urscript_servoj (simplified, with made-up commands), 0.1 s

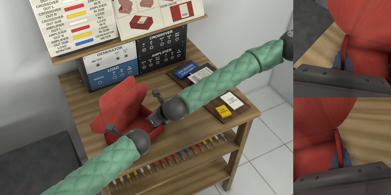R joints 87 46 -103 117 40 -69 83, 795 -149 23, 64 1 -77, 3 -100 2, 9. L joints 92 34 -108 116 40 -74 96, 787 51 40, 67 2 -74, 3 -100 0, 8. Torso joints 563. Base. Camera 211 363 968, 52 -45 -73, -69 -72 -6
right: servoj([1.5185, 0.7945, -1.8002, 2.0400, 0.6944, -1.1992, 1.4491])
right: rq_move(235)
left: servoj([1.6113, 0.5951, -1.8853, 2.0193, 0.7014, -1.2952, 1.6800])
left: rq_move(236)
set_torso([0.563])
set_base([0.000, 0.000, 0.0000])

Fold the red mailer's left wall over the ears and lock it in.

right: servoj([1.5101, 0.7940, -1.8058, 2.0479, 0.6385, -1.2014, 1.4701])
right: rq_move(255)
left: servoj([1.5990, 0.5899, -1.8898, 2.0115, 0.6884, -1.2920, 1.6856])
set_torso([0.562])
set_base([0.000, 0.000, 0.0002])
